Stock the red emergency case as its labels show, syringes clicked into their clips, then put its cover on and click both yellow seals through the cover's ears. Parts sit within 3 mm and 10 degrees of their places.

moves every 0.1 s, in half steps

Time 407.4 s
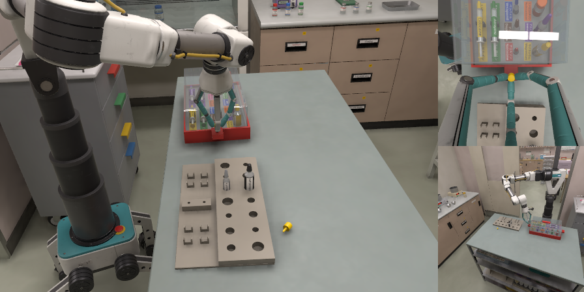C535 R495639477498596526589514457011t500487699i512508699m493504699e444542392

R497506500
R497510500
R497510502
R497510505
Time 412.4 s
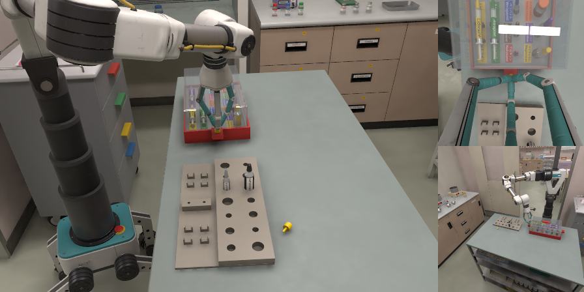C535 R496640478498598520590510457000t500495700i506504700m495504700e447542395

R497528502t500506498i493496497m507496497
R497534502t500513495i485491493m514491494
R497534502t500528486i466480480m533480481
Rt500540477i452472466m547472468
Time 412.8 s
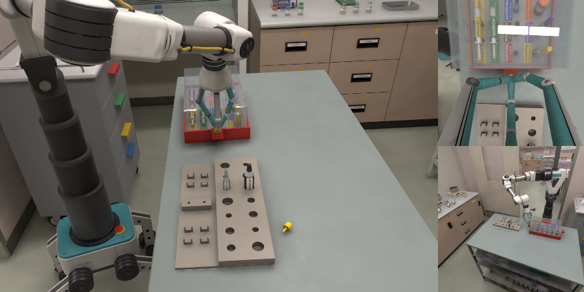C535 R495640479499598521590510457000t500497698i504504698m496503697e448542395

R497532502t500535481i457475472m543475473
Rt500535482i458474472m542474473
Rt500535481i457473471m543474472
hold
R497522500t500524488i468480481m532481482
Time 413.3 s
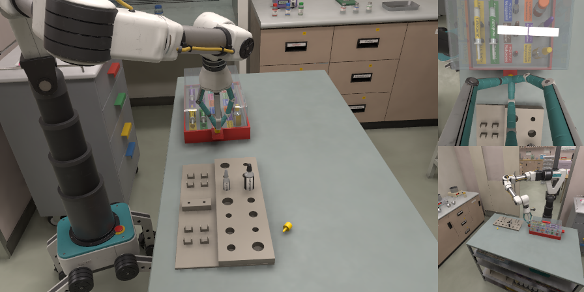C535 R496640479499598521590510457000t500498697i503503698m497503697e448543395

R496514498t500502498i492494496m508494496
R496506498t500486502i510505501m490505502
R496498498t500485502i512506502m488507503
R493490498i510506502
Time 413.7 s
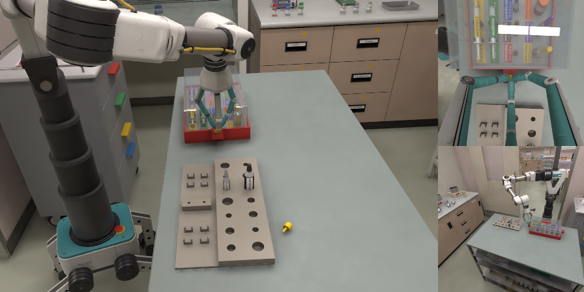C535 R496641479499598520590510457003t500490698i508505698m496503696e448543395

R495484497t500495501m486507504
R496490498
R497500500m498500500
R497512500m501499500
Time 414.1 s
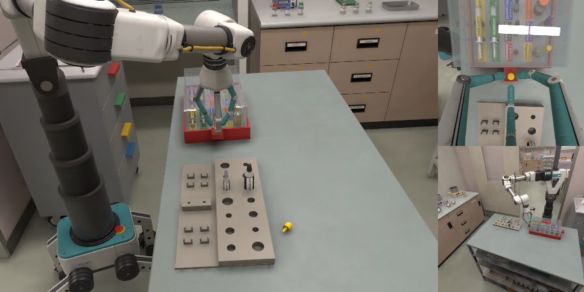C535 R495640478498598520590510457025t500481700i516509700m483510700e447542394

R497516502
R497512502m501500500
R497506502
hold
